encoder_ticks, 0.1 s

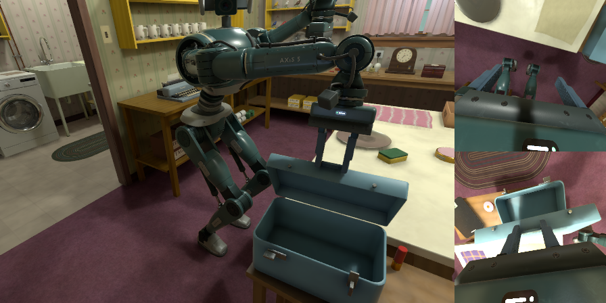R joints 97 45 -91 53 80 -97 -87, 583 -454 233, 1 -20 -98, -100 -6 0, 40. L joints 118 7 -90 81 -63 98 -105, 416 -34 365, 0 0 -100, 0 -100 0, 110. Torso joints 297. Camera 659 -935 501, -51 73 -46, 83 55 -4
3151,2558,1013,2646,2956,945,1056,40,3392,2130,1025,2965,1333,3161,857,110,297

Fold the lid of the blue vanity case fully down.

3123,2569,992,2618,2895,999,1023,36,3393,2130,1026,2966,1333,3161,858,110,297
